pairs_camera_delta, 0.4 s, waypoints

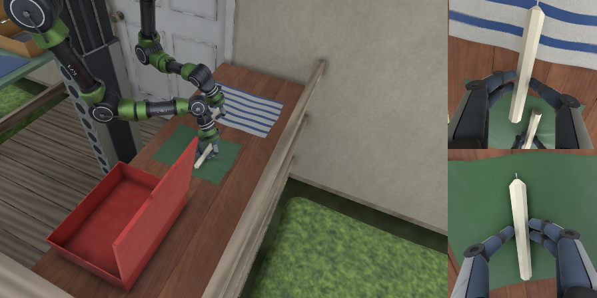R -86 23 1272, -21 72 66, -89 -42 17, 23, tips 0 -21 145, 12 19 146, -12 19 146. L -49 -156 1376, -7 55 83, 93 33 -13, 19, tips 0 18 144, 12 -17 146, -12 -19 146. Base. Camera 973, 4 -68 -73

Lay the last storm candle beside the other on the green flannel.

R: position x=-12 y=-7 z=-88 rotation rx=+4.9 ry=+9.8 rz=+8.2 grip=+20 thumb thumb_x=+0 thumb_y=-10 thumb_z=+0 index index_x=+0 index_y=+11 index_z=+1 middle middle_x=+0 middle_y=+11 middle_z=+1 | L: position x=-41 y=+75 z=-60 rotation rx=-0.6 ry=+1.6 rz=-1.0 grip=-15 thumb thumb_x=+0 thumb_y=-11 thumb_z=-4 index index_x=+0 index_y=+9 index_z=-3 middle middle_x=+0 middle_y=+11 middle_z=-4 | base forward=+0 left=+0 turn_left=+0.0
